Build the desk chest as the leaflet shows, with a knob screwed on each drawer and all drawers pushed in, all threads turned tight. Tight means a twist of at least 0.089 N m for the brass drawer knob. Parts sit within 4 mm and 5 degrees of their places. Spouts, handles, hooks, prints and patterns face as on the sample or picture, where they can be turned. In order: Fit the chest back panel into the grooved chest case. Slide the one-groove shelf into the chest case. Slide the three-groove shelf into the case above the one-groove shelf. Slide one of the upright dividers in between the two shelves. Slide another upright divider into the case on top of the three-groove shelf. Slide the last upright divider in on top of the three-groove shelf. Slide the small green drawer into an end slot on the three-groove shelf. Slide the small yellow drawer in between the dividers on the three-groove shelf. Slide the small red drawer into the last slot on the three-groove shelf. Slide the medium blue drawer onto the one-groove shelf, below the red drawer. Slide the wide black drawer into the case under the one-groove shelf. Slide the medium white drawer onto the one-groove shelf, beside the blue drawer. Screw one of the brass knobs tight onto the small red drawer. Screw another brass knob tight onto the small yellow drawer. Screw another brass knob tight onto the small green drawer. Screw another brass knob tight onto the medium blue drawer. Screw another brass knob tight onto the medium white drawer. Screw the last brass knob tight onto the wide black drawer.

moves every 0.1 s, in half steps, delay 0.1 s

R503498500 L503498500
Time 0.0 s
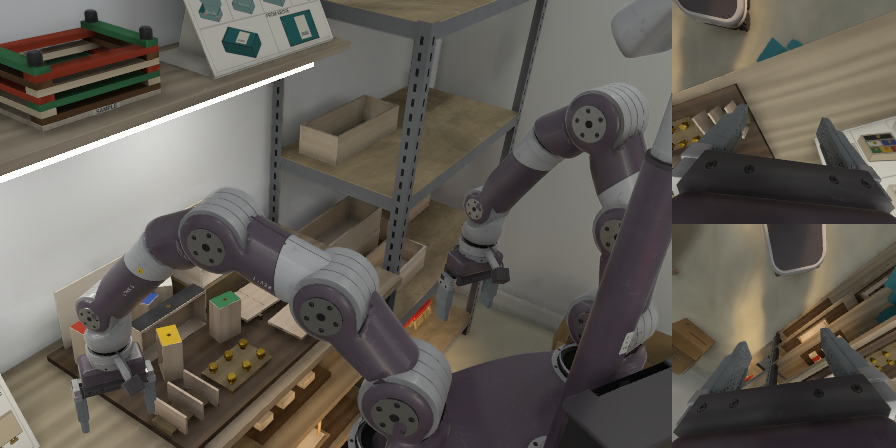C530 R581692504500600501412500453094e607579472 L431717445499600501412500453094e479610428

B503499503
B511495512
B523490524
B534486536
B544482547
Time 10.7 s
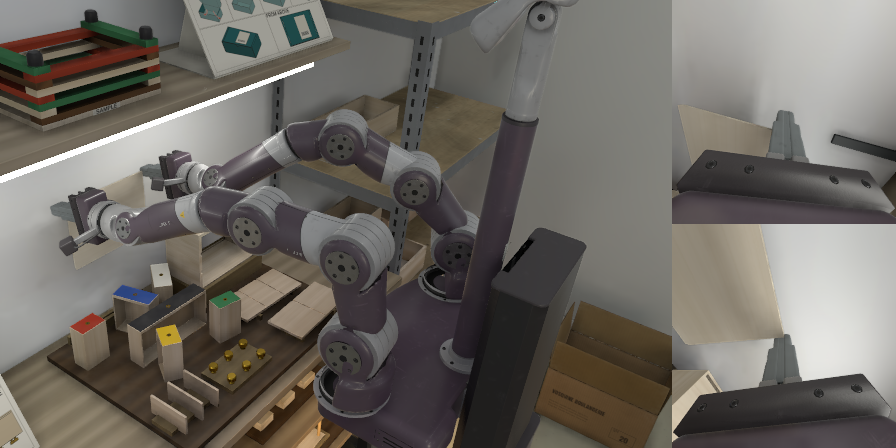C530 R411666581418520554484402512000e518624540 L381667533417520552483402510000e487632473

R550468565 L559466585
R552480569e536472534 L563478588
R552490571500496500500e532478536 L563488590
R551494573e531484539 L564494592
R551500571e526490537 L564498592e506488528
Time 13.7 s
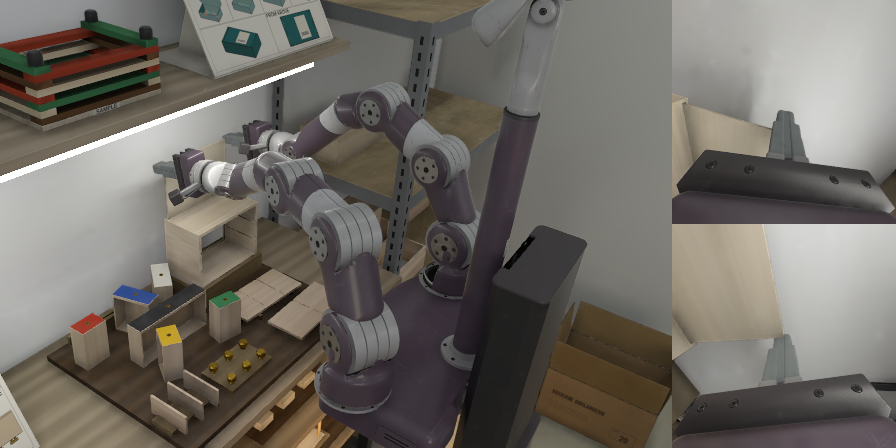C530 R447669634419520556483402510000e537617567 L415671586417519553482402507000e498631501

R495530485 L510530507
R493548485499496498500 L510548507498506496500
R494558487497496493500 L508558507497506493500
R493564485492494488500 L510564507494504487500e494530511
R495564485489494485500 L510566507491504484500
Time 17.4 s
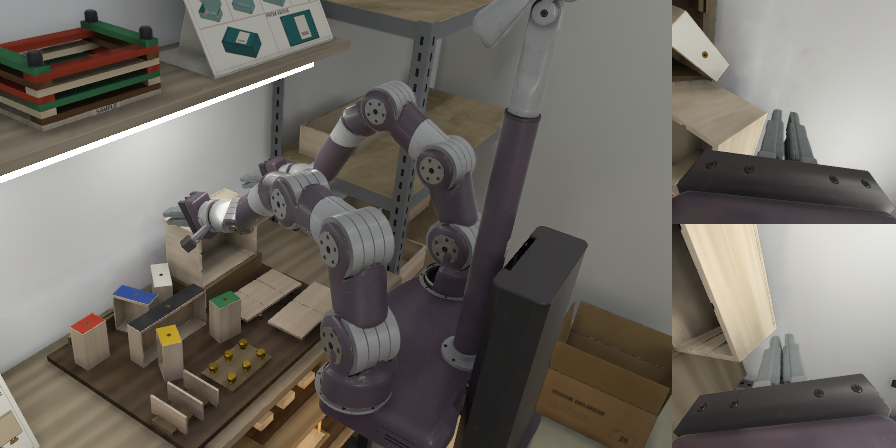C530 R461691617421537549467407517022e539616564 L424694571422536552459409503025e501634495

R543538398502486510513 L512500440535486486500
R540550400499480512500 L515504447536490483500e512494464
R537562404499476512500 L517508455535496481500
R532570406501474511500 L517508466532504479500e502488471
R528576408502474508500 L516510468528508474500e497482475
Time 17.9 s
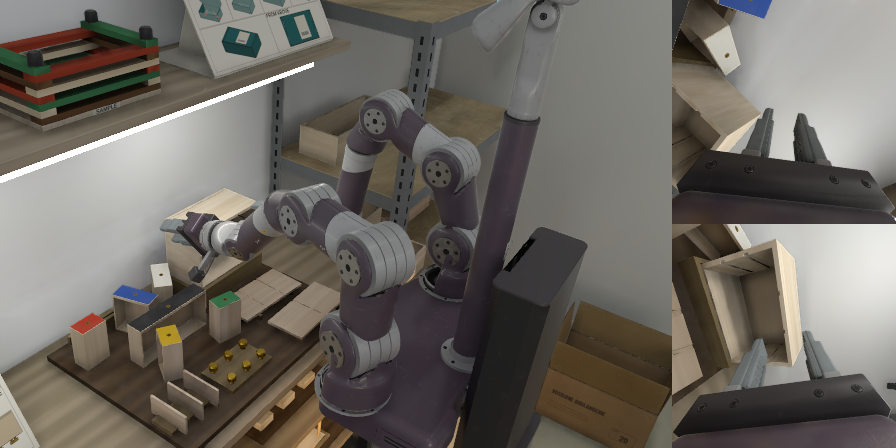C530 R472703592411529536474404511050e538619560 L428695558423530556448420472030e505634483

R526578409501474506500 L516510473526508470500e493478479
R526580409501472506500e467590511 L519512474522508468500e490474483
R526576409503472505500e475594507 L520512476520508467500e485470487
R523574408503470505500 L520512476515508465500e484468490
R522570409500468504500e485556500 L518514476511506462500e480464494
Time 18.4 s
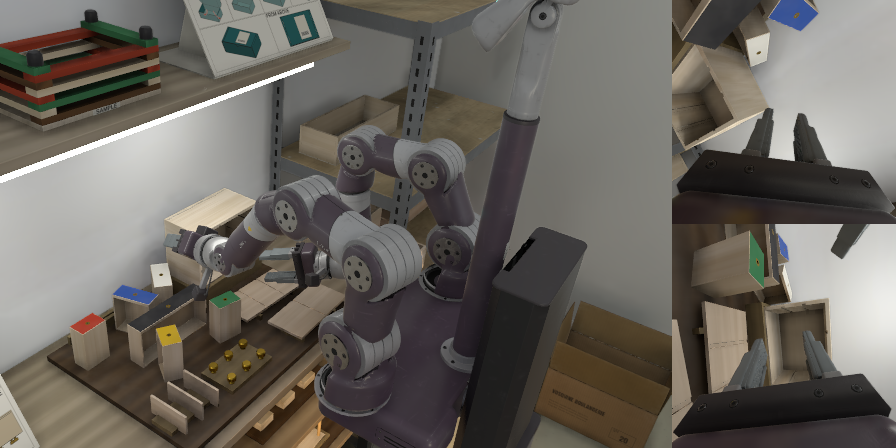C530 R478724569404523515477403503050e529640563 L432698551437536569427444462030e504628478

R516552424499474503500 L518514476508506461500
R512534446499482503500 L520514477508504461500
R508518470501490502500 L522514477508504459500
L520512477509504458500
L520512477508504461500
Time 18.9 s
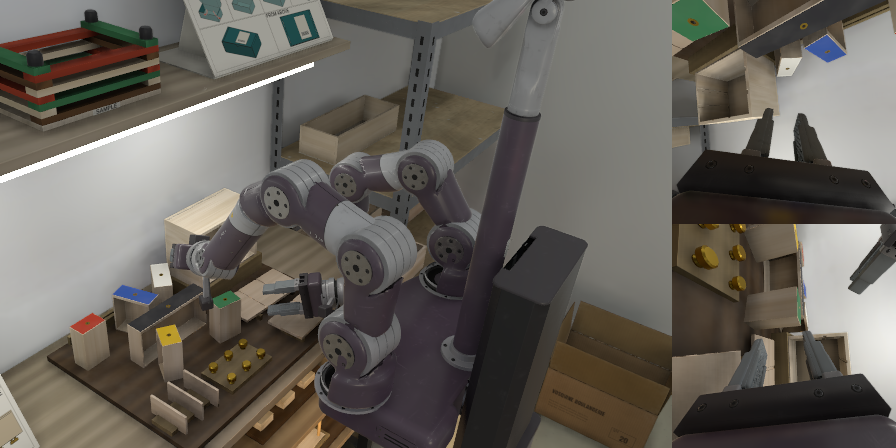C530 R481734554402521499479402499050e526655562 L437702546455550575410476462030e499621475

L521512479508504461500
L523512478508504461500
Re490502507 L522512477508502461500e483496497
L521512475508502461500
L521512475508504461500
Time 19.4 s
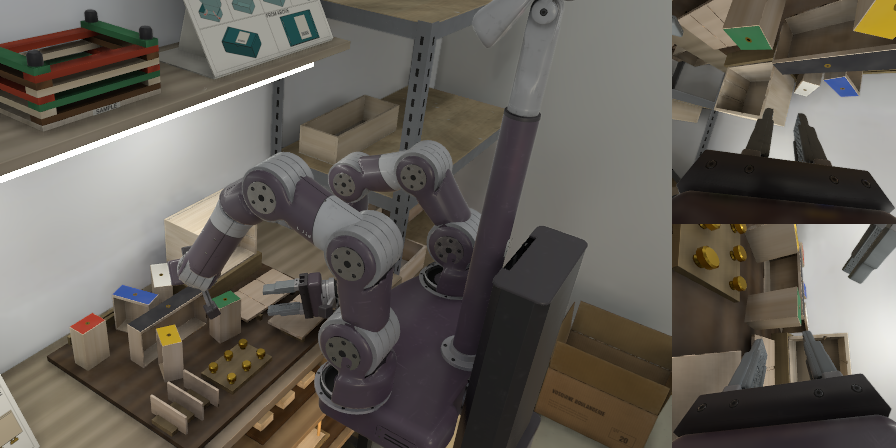C530 R481734554402521499479402499050e526655562 L442706540476556579407512464030e492617473

L524512476508504461500
L524510476508504461500
L523510474508504461500
L524510471508504459500
L524508471508504461500
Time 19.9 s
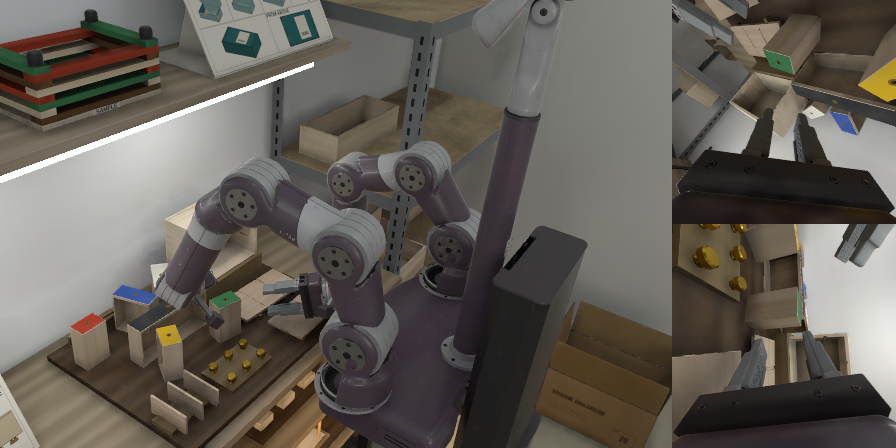C530 R481734554402521499479402499050e525655562 L447709533499554584417546469030e484619471

L522508472508504461500
L524508471508506461500
L523508469508506461500
L523506469508506461500
L522506468508508461500
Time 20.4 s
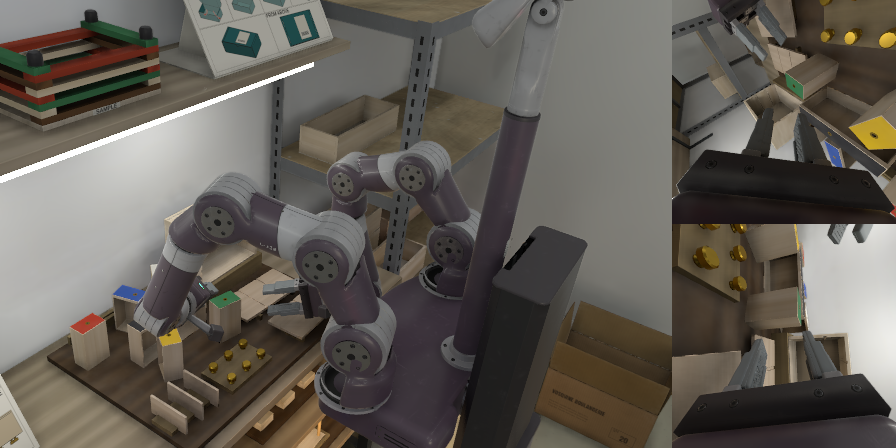C530 R481734554402521499479402499050e525655562 L453712525520544587437574477030e475624466

L525506464507510464500
L525504464507510464500
L524504462507510462500
L523502463509512463500
L523502459509512463500
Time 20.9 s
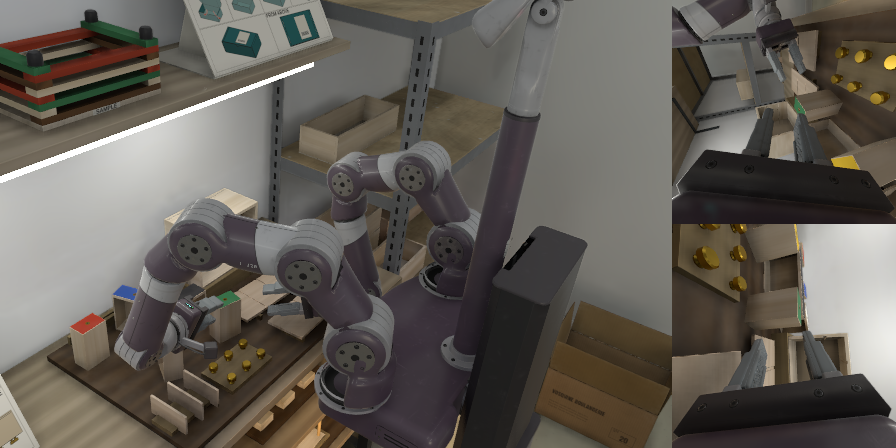C530 R481734554402521499479402499050e525655562 L459713516541528587465593487030e466633461

L524502456509514463500
L525500453510514465500
L525500453509514467500
L520500462508510474500
L512500474507506481500
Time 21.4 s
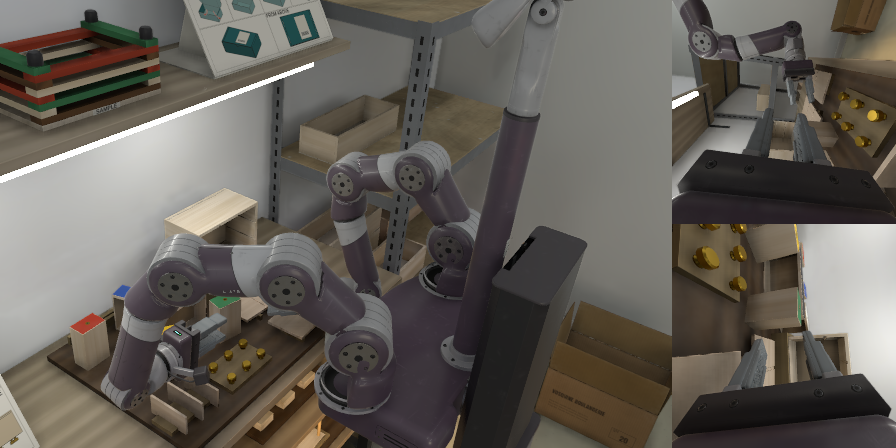C530 R481734554402521499479402499050e525655562 L464714504556505583495600497030e459646455

L508500488
L505498497501502497500
hold
L503498501
hold
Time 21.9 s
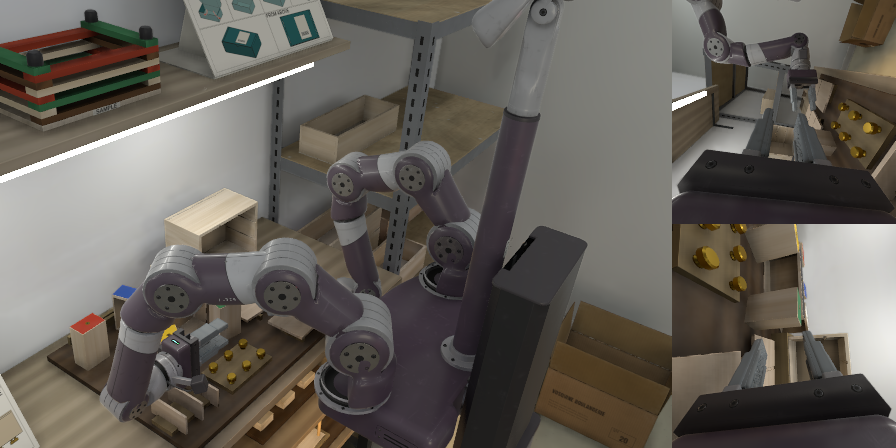C530 R481734554402521499479402499050e525655562 L465714502558500582501600500030e457650453

hold
L503498501
R503500503 L503498503
hold
hold
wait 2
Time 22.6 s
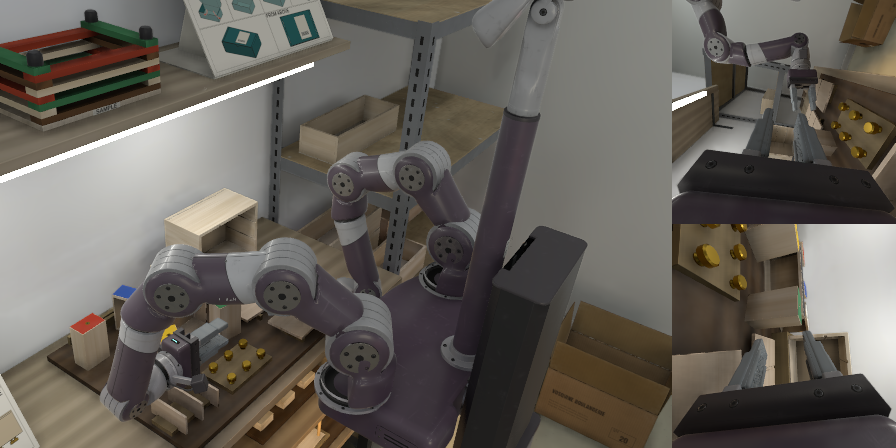C530 R481734555402521499479402499050e525655563 L465714502558500582501600500030e457650454

B497501492
B490502476
L504498500 B482504458
B477505444
B473507435
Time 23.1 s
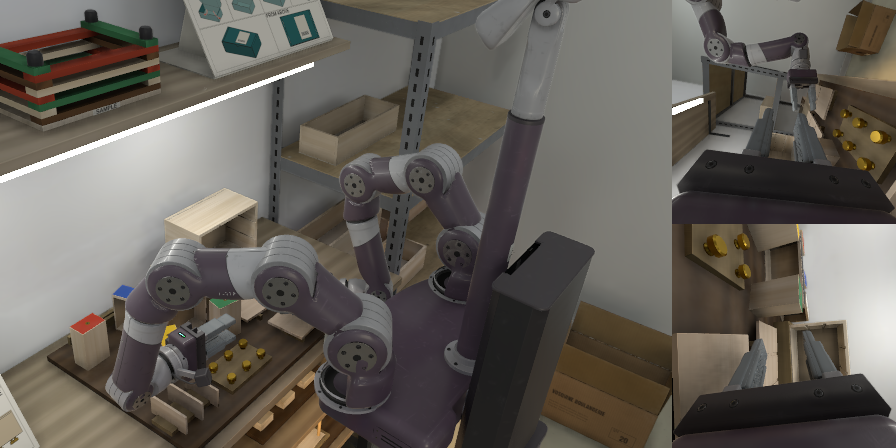C530 R490734558403521507479402501050e533655563 L470714507564500577501600500030e458650458

B472507431
B473507435
R498498501 B477506444
B482504457
B490502475
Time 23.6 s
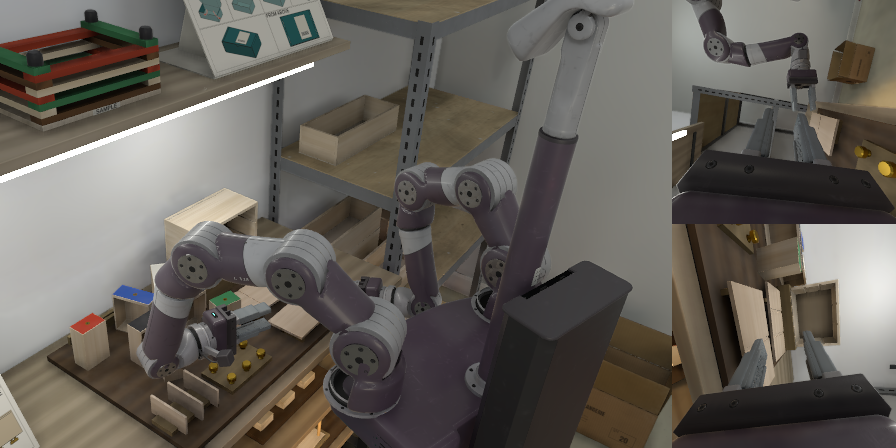C530 R518734562406521528480402506050e560655557 L487714517580500560501600500030e464650472

hold
hold
hold
hold
hold
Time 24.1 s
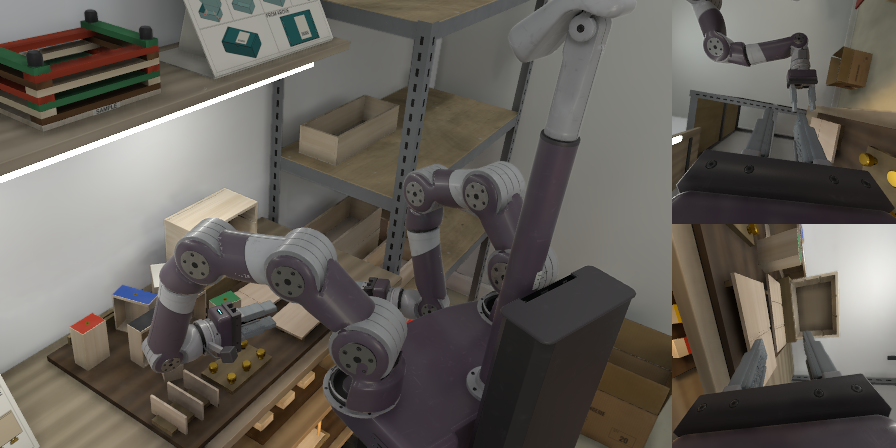C530 R521734563407521531480402506050e565655556 L488714518582500558501600500030e465650475

R506506497
R504516499 L501498496
R506530497
R507540496
R509536494
